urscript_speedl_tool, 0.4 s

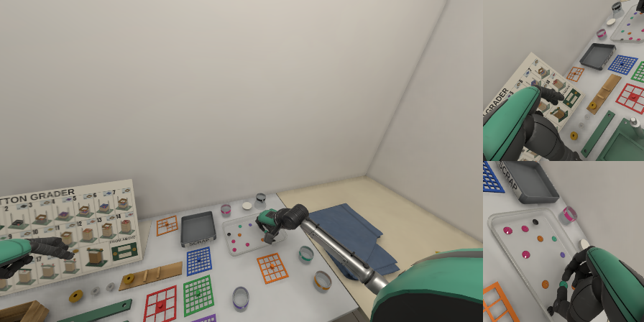R 110 574 434, 9 99 9, -65 -1 76, 2, tips 18 34 106, 19 58 108, 7 43 68, -10 41 60, -22 40 55. L -397 366 156, 0 100 1, -11 1 -99, 96, tips 15 12 123, 24 -105 124, 6 -106 125, -10 -40 66, -22 -39 60. Base. Camera 616, 1 48 87, 100 -2 0

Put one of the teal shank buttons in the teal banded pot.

speedl(in_tool([-0.096, -0.251, -0.008, 0.01, 0.01, 0.00]), a=5) # right
rq_move(255) # right
set_thumb([0.000, 0.000, 0.000]) # right
set_index([0.000, 0.000, 0.000]) # right
set_middle([0.000, 0.000, 0.000]) # right
set_ring([0.000, 0.000, 0.000]) # right
set_little([0.000, 0.000, 0.000]) # right
speedl(in_tool([0.000, 0.000, 0.000, 0.00, 0.00, 0.00]), a=5) # left
rq_move(0) # left
set_thumb([0.000, 0.000, 0.000]) # left
set_index([0.000, 0.000, 0.000]) # left
set_middle([0.000, 0.000, 0.000]) # left
set_ring([0.000, 0.000, 0.000]) # left
set_little([0.000, 0.000, 0.000]) # left
set_base([0.000, 0.000, 0.000])
